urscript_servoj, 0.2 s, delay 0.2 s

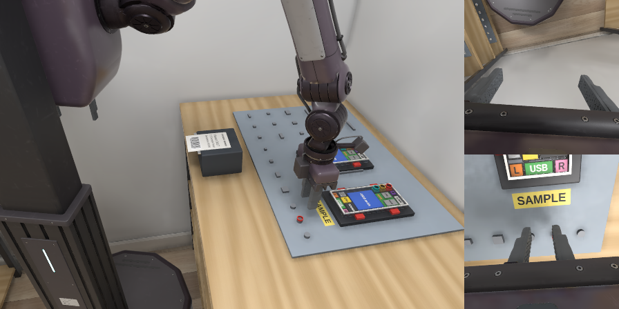R joints 40 136 -117 112 -20 13 -42, -24 -578 55, 0 0 -100, -96 -29 0, 29. L joints -28 -5 -12 134 -31 -109 37, 280 122 51, 0 0 -100, 0 100 0, 110. Torso joints 785. Base. Camera -590 -437 588, 80 6 -60, 9 -100 2
servoj([0.7056, 2.3732, -2.0499, 1.9461, -0.3489, 0.2236, -0.7348]) # right
rq_move(187) # right
servoj([-0.4894, -0.0859, -0.2037, 2.3312, -0.5335, -1.9081, 0.6502]) # left
rq_move(0) # left
set_torso([0.785])
set_base([0.000, 0.000, 0.0000])

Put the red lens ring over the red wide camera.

servoj([0.6925, 2.3584, -2.1760, 1.9492, -0.2260, 0.2034, -0.7663]) # right
servoj([-0.4892, -0.0846, -0.2045, 2.3302, -0.5338, -1.9068, 0.6520]) # left
set_base([0.000, 0.000, -0.0003])
